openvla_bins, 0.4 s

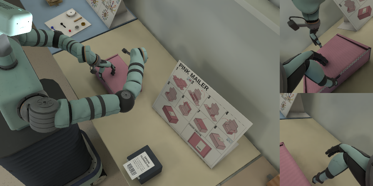R -13 -159 1471, -35 43 83, 65 -53 55, 71, tips 13 -3 105, 18 81 106, 3 81 106. L -170 -90 1399, -1 69 73, -83 41 -39, 52, tips 12 -7 105, 17 -72 105, 4 -71 106. Base. Camera 1207, 0 -56 -83

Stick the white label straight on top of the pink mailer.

143 150 80 135 151 123 223 128 128 128 128 128 128 128 128 128 128 98 114 130 141 143 139 129 124 128 128 131 128 129 133 127 128 128 128
